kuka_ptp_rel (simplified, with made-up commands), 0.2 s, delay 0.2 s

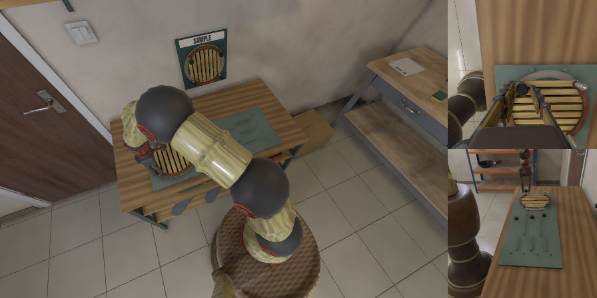R joints -32 26 35 84 0 35 -59, 534 317 76, 1 0 -100, 100 1 1, 36. Torso joints 243. Camera 39 168 938, 46 -21 -86, -41 -91 0

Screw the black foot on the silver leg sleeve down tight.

PTP_REL {A1 0.02, A2 -0.01, A3 0.05, A4 -0.03, A5 0.02, A6 0.00, A7 -23.98}
